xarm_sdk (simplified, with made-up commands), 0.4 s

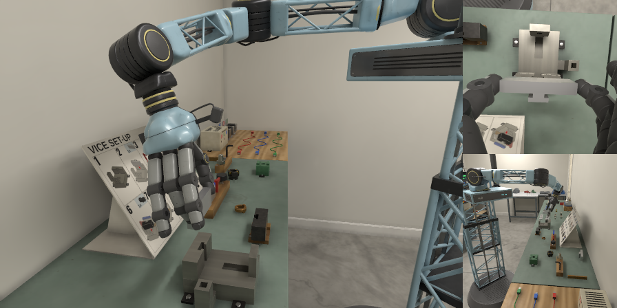R 199 668 184, -27 -22 -94, -65 76 1, 96, tips 0 -62 176, 30 95 176, 0 57 178, -30 95 176. Base. Camera -217 911 401, 76 -59 -26, -61 -79 0
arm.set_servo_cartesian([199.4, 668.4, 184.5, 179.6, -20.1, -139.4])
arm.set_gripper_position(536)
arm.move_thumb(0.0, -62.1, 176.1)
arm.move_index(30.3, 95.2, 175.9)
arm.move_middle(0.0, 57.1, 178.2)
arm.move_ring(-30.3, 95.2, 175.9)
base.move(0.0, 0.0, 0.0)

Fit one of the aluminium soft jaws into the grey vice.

arm.set_servo_cartesian([188.2, 657.1, 135.7, 179.2, -19.0, -138.7])
arm.set_gripper_position(454)
arm.move_thumb(0.0, -49.1, 176.1)
arm.move_index(30.3, 94.9, 176.0)
arm.move_middle(0.0, 37.3, 177.1)
arm.move_ring(-30.3, 94.9, 176.0)
